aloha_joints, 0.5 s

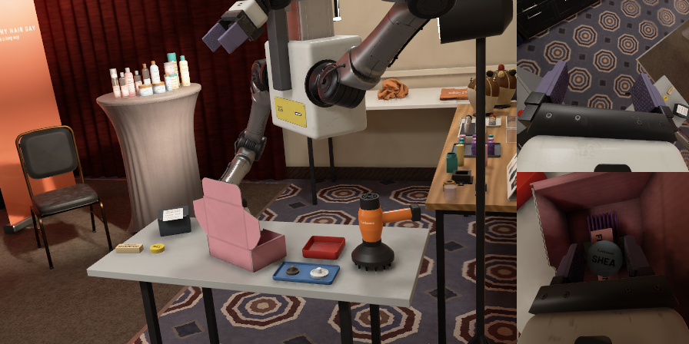R joints -3 42 -46 112 64 -62 107, 223 -136 69, -21 60 -77, 94 34 0, 59. L joints 21 128 7 125 -79 48 45, 415 379 753, 82 0 -57, 0 -100 0, 94. Torso joints 529. Base. Camera 822 1564 830, -35 -89 -28, -91 39 -11
[0.372, 2.231, 0.126, 2.184, -1.374, 0.830, 0.785, 1.00, -0.055, 0.737, -0.798, 1.963, 1.122, -1.090, 1.860, 0.63, 0.529, 0.000, 0.000, 0.000]

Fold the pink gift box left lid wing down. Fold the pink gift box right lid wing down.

[0.371, 2.231, 0.127, 2.184, -1.375, 0.830, 0.785, 1.00, -0.052, 0.773, -0.777, 2.054, 1.126, -1.127, 1.923, 0.34, 0.529, 0.000, 0.000, 0.000]
